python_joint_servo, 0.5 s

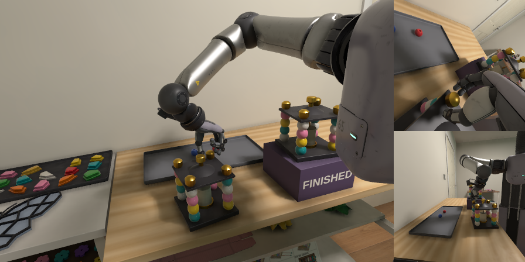R joints 112 52 48 115 100 100 11, 357 -242 953, 0 -1 -100, -71 -70 1, 35, tips 11 14 104, 20 62 105, 5 62 105, -8 34 52. Torso joints 833. Base. Camera 255 316 1239, 22 -91 -36, -98 -20 -9
arm.servo_j([1.959, 0.911, 0.845, 2.007, 1.753, 1.743, 0.201])
arm.gripper.move(0.035)
arm.move_thumb(0.011, 0.014, 0.104)
arm.move_index(0.020, 0.062, 0.105)
arm.move_middle(0.005, 0.062, 0.105)
arm.move_ring(-0.008, 0.034, 0.052)
torso.move(0.833)
base.move(0.000, 0.000, 0.000)

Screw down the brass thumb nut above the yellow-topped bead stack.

arm.servo_j([1.959, 0.911, 0.846, 2.005, 1.760, 1.744, 0.207])
arm.gripper.move(0.013)
arm.move_thumb(0.012, 0.026, 0.104)
arm.move_index(0.020, 0.053, 0.106)
arm.move_middle(0.005, 0.052, 0.105)
arm.move_ring(-0.008, 0.034, 0.055)
